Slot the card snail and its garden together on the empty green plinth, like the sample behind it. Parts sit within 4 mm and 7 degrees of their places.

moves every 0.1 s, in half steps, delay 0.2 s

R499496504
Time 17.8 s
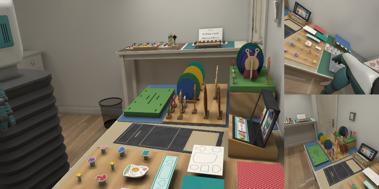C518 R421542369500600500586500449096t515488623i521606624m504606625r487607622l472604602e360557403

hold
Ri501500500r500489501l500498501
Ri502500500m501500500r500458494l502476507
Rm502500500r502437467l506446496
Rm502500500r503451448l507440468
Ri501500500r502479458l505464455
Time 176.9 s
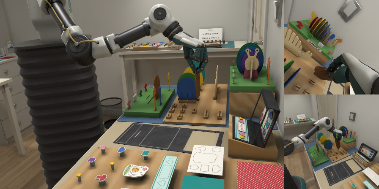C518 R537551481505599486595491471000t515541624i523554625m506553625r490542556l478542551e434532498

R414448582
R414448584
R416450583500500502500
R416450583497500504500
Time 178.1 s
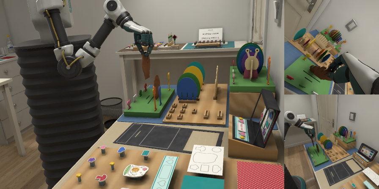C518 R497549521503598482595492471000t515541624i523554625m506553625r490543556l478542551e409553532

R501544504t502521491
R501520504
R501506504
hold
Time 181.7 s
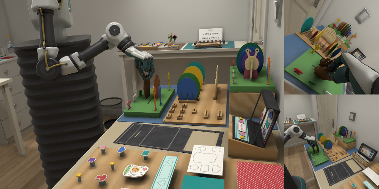C518 R497568519503599490597494475000t515541624i523553625m506553625r490543556l478542551e398551521

hold
hold
hold
hold
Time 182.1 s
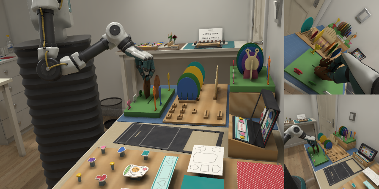C518 R497568519503599490597495475000t515541624i523554625m506553625r490543556l478542551e398551521

Rt501519492i498490496m500491496
Rt500509497i499496498m500496498
Rt500499500i500501500m499500500
Rt500497500i500502500m500502500
Rt500496500i500504500m500504500
Rt500494500i500506500m500506500r500498502l500499501
Ri500504500r500498506l501498505
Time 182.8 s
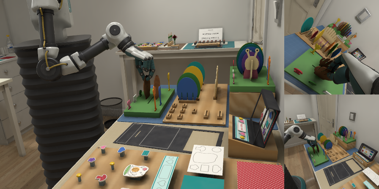C518 R497568519503599490597495475003t515538624i523556625m506556625r490543556l478542551e398551521

Rm500503500r500500505l500499503
Rr500500503l501498505
R500478502r500500502l500500503
R502452502r500500502l500500502
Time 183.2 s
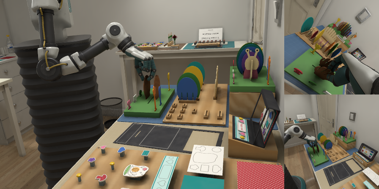C518 R497568519503599490597495475012t515533624i523560625m506560625r490541561l478540555e398551521

R520430503r500500502l500500502
R548426504502500500500r500500502
R580444508502502500500r500500502
R602472508504502501500
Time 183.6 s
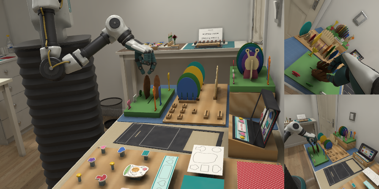C518 R500557519503600491597495475012t515533624i523560625m506561625r490541564l478540558e407550520

R614492510504502501500r500499501l501499501
R618498509504502501500r500499501
R616496508504502501500
R614498508504502501500
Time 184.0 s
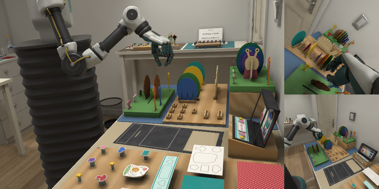C518 R521554520502600493596497473012t515533624i523560625m506561625r490540566l479539560e429548527

R616496508504502499500
R616498508
R614496508502502498500
R614498508504502499500
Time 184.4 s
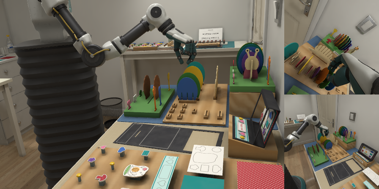C518 R544554521501600496596498472012t515533624i523560625m506561625r490540566l479539560e448540533

R606496509504502499500
R596498507502502498500
R572504507502502498500
R544514504
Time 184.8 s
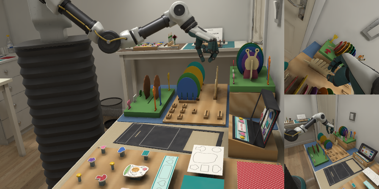C518 R565554522500600499596500471012t515533624i523560625m506561625r490540566l479539560e464526539

R516516503
R504510501
hold
hold
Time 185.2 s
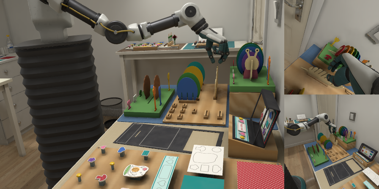C518 R571557523500600500595500470012t515533624i523560625m506561625r490540566l479539560e469521540

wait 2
R498498502
hold
R498496502
hold
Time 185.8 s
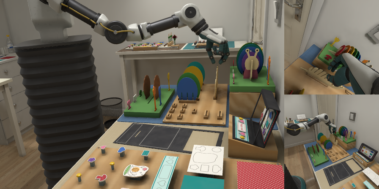C518 R571558523500600500595500470012t515533624i523560625m506561625r490540566l479539560e469521540

hold
hold
hold
R496494501
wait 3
R498512502
